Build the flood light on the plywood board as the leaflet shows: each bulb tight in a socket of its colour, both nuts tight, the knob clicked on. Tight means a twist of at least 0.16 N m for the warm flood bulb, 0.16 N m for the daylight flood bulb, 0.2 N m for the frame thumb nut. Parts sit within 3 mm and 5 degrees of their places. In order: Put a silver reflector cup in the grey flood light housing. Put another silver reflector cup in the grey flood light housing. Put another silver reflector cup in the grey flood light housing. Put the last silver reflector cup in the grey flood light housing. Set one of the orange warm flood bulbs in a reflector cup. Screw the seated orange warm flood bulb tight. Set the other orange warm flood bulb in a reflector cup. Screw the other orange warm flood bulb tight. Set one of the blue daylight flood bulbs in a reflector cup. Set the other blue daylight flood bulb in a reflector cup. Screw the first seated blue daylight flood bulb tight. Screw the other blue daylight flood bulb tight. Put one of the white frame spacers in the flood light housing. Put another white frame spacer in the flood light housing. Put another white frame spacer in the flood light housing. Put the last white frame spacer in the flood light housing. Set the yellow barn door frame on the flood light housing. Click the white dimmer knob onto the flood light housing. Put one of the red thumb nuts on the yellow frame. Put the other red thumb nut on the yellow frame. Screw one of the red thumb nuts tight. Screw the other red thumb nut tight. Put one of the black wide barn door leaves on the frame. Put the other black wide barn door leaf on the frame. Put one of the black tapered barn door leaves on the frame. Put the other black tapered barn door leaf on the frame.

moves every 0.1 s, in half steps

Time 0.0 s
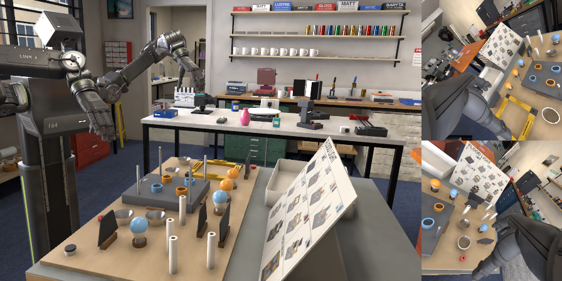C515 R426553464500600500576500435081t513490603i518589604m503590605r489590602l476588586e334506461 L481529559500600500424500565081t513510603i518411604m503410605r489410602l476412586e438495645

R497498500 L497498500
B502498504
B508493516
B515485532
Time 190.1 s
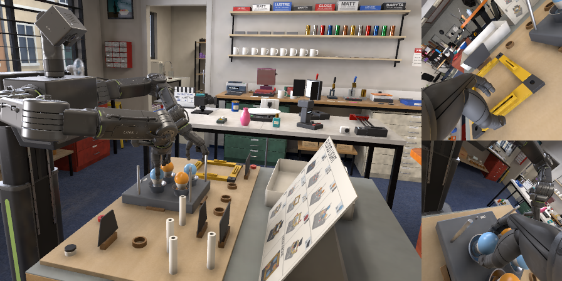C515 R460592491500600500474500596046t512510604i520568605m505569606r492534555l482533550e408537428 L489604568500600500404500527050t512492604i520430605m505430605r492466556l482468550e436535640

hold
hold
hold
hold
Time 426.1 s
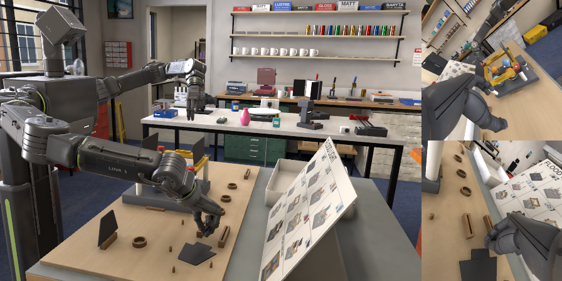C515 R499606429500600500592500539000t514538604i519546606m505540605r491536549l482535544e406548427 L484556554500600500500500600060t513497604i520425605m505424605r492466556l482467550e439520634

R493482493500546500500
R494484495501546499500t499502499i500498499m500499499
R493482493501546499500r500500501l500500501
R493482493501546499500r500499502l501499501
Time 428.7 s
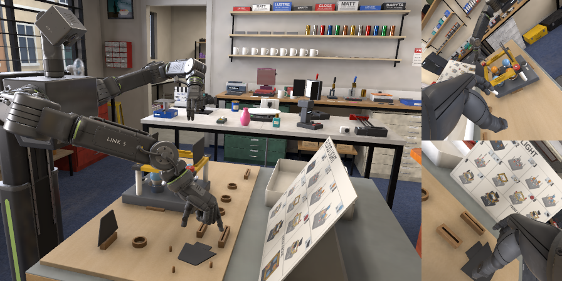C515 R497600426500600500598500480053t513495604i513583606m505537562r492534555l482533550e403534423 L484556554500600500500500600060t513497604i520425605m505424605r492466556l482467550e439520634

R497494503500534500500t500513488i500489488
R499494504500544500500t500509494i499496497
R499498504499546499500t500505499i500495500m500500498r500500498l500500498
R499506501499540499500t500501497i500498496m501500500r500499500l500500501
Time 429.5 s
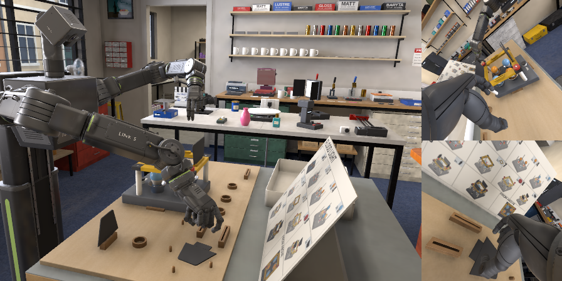C515 R498603426500600500586500449030t513510594i513569596m505537561r492534554l482533549e406532427 L484556554500600500500500600060t513497604i520425605m505424605r492466556l482467550e439520634

Rt499497498i499502497m500500502r500500502l500500501
Rt499500500i499500500
Rt500504500i500497500m500500498r500500498l500500498
Rt500499499i500501499m500500501r500501500l501500500
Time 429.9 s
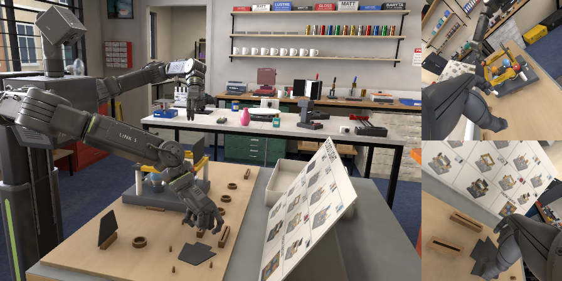C515 R498604426500600500586500449033t512508593i512570594m505537562r492534555l482533550e407533427 L484556554500600500500500600060t513497604i520425605m505424605r492466556l482467550e439520634

Rr500500501l500500501
Rm500500501r500500501
R497504503
R497512503
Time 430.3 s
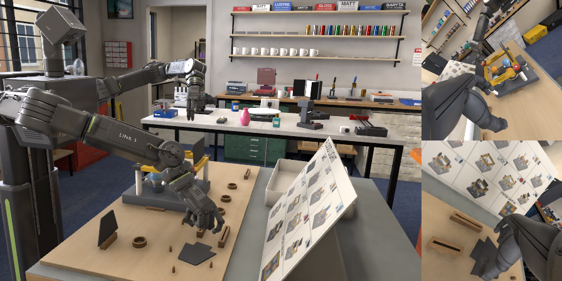C515 R498604426500600500586500449034t513508592i513571593m505537562r492534555l482533550e407533427 L484556554500600500500500600060t513497604i520425605m505424605r492466556l482467550e439520634

R497526503
R497538500500498500500
R497546500
R497546500e507538504
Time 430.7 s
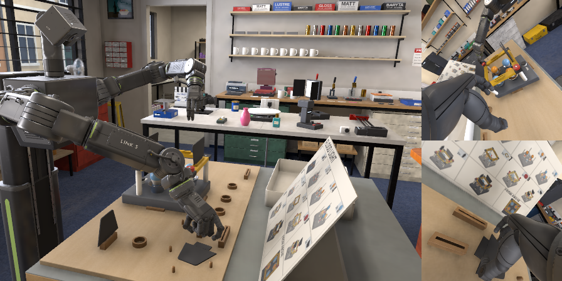C515 R498609426500600500586500449034t513508592i513571593m505537562r492534555l482533550e408536428 L484556554500600500500500600060t513497604i520425605m505424605r492466556l482467550e439520634

R496540502e506536503
R497530500e504530504
R497520500
R497514500
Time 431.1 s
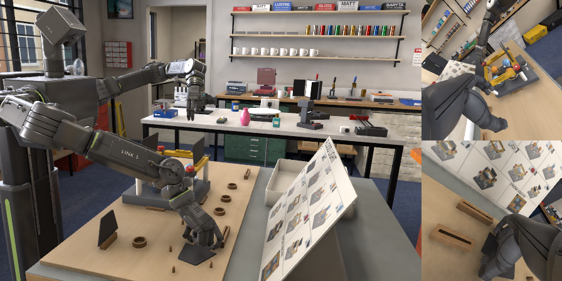C515 R498615426500600500586500449034t513508592i513571593m505537562r492534555l482533550e408540428 L484556554500600500500500600060t513497604i520425605m505424605r492466556l482467550e439520634

R497508500
R497506500
hold
R497506500t501500501
hold
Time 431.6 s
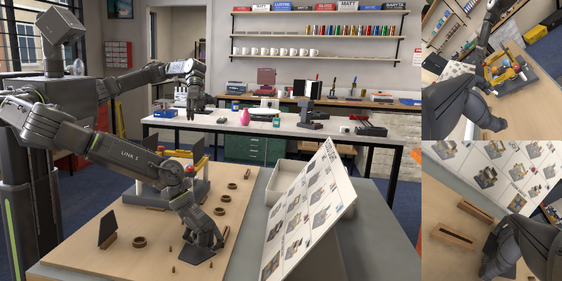C515 R497616426500600500586500449034t512508592i513571593m505537562r492534555l482533550e408541428 L484556555500600500500500600060t513497604i520425605m505424605r492466556l482467550e439520634

hold
Rt501505499i501495499
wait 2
Ri500495500
Rt500506500i500495500
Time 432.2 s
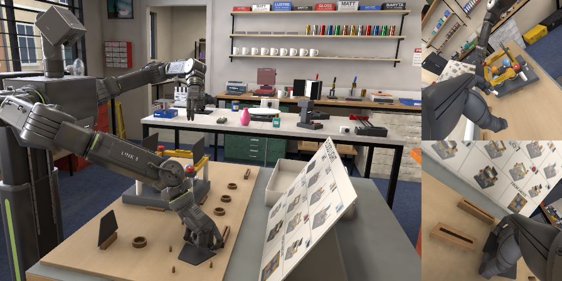C515 R498616426500600500586500449029t513511591i513567591m505537562r492534555l482533550e408541428 L484556555500600500500500600060t513497604i520425605m505424605r492466556l482467550e439520634

hold
Rt501505500i501495500
R497504500t500501500i500498500l501500499
Rt501504499i501495499m500500498r500500498l501500498
Rt500504499m500500497
Rr500500497l500500498
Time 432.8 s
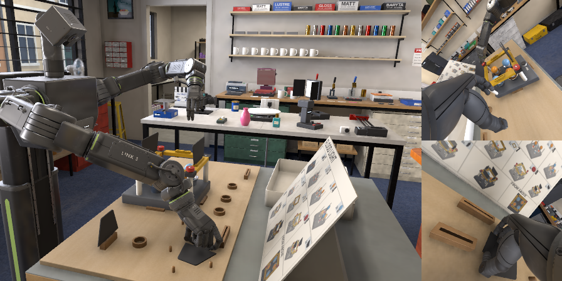C515 R498616426500600500586500449026t513513590i513565591m505537561r492534554l482533549e408541428 L484556555500600500500500600060t513497604i520425605m505424605r492466556l482467550e439520634

Rm500500497l500500498
hold
Rm500500497r500500498l501500498
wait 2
R497500500m500500498r500501498l500501498
R497496500
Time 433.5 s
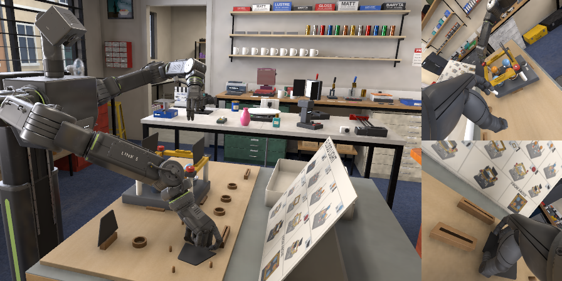C515 R498616426500600500586500449026t513513590i514565591m505537555r492534550l483533545e408541428 L484556555500600500500500600060t513497604i520425605m505424605r492466556l482467550e439520634

R497492500
R497486500
R497482500m500501499r499501499l500501499
R496478499
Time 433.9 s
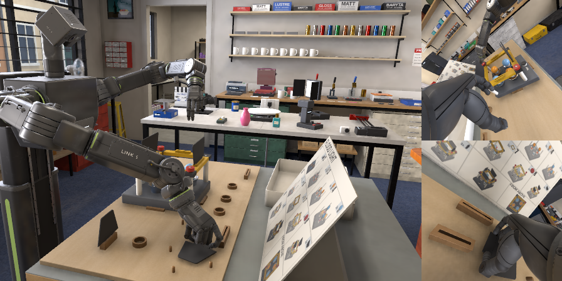C515 R498614426500600500586500449026t513513591i514565591m505537554r492535549l482534544e408540427 L484556554500600500500500600060t513497604i520425605m505424605r492466556l482467550e439520634

R494478497
R494478495
R494476495
R493474493
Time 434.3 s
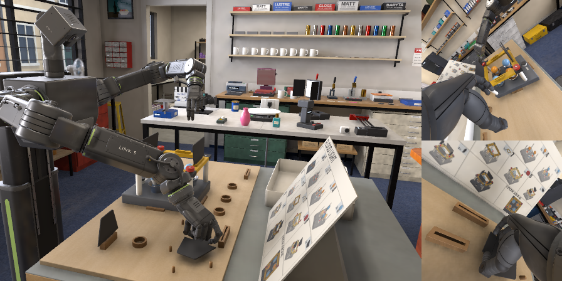C515 R497611425500600500586500449026t513513591i514565591m505538554r491535548l482535544e407539426 L484556554500600500500500600060t513497604i520425605m505424605r492466556l482467550e439520634

R491472492
R491472489
R488472486
R488472483
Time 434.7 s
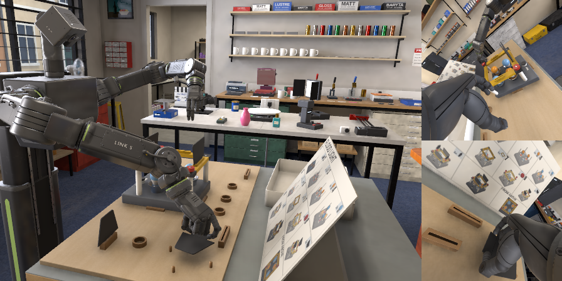C515 R496606423500600500586500449026t513513591i514565591m505538554r491535548l482535544e405537425 L484556554500600500500500600060t513497604i520425605m505424605r492466556l482467550e439520634

R487472482
R484472479
R481474477
R482476475
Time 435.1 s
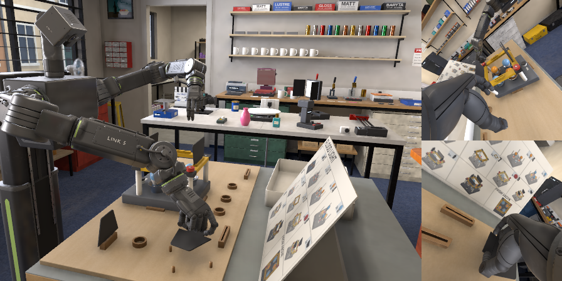C515 R494602420500600500586500449026t513513591i514565591m505538554r491535548l482535544e402535422 L484556554500600500500500600060t513497604i520425605m505424605r492466556l482467550e439520634

R487480482
R493484490
hold
R497494500
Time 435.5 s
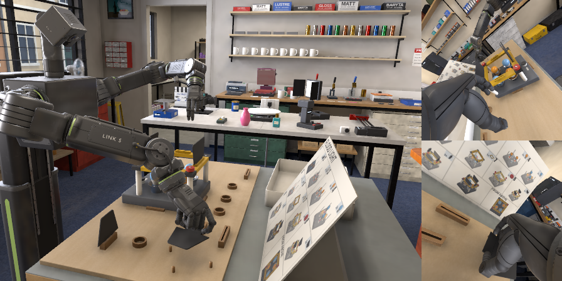C515 R493600418500600500586500449026t513513591i514565591m505538554r491535548l482535544e400534421 L484556554500600500500500600060t513497604i520425605m505424605r492466556l482467550e439520634

hold
hold
R497490500t501506499i500494498
R499484501t501510498i501490497e504490504
R499474501t502512497i502487496e504484504
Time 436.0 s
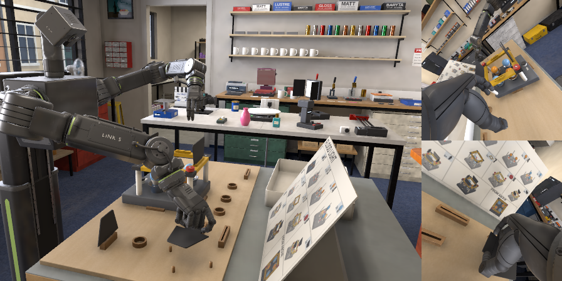C515 R493599418500600500586500449026t513513591i513565591m505538554r491535548l482535544e399533421 L484556554500600500500500600060t513497604i520425605m505424605r492466556l482467550e439520634

R497466503t501513497r500501499
R496462502m500500499
R497460500l500500499
R497466500
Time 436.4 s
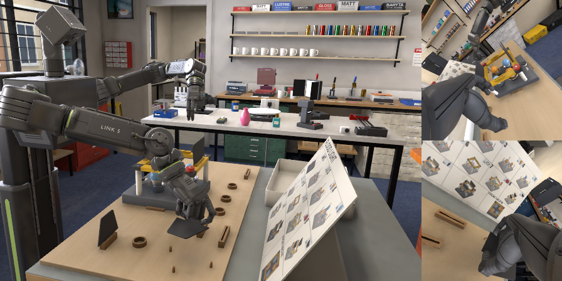C515 R493594418500600500586500449026t514513591i514565591m505538553r491536548l482535543e399530421 L484556554500600500500500600060t513497604i520425605m505424605r492466556l482467550e439520634

R497474500
R499482501
hold
R499494501
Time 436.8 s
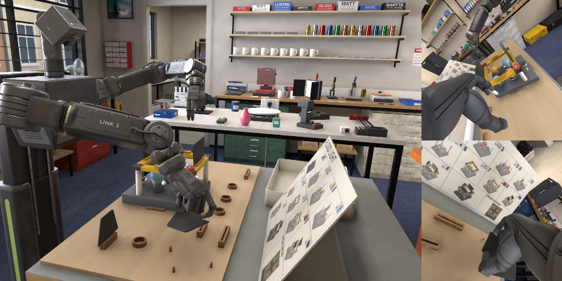C515 R493590418500600500586500449026t514513591i514565591m505538553r491536547l482535543e398529421 L484556554500600500500500600060t513497604i520425605m505424605r492466556l482467550e439520634

hold
hold
hold
R497478500500492500500 Lt500494500i500506500m500506500
R497452500500482500500 L497498500500498500500t500488500i500511500m500511500
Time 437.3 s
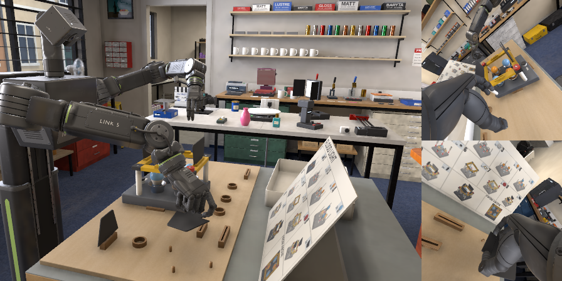C515 R493589418500600500587500450026t514513591i514565591m505538553r491536547l482535543e398529421 L484556554500600500500500600058t513496604i520426605m505425605r492466556l482467550e439520634

R497420500500468500500 Lt500487500i500512500m500512500
R496400502500460500500 Lt500488500i500512500m500512500
R496392504496456499500e486470498 Lt500490500i500511500m500511500
R495396509490454499500e489470500 L499500501t500492500i500505500m500505500
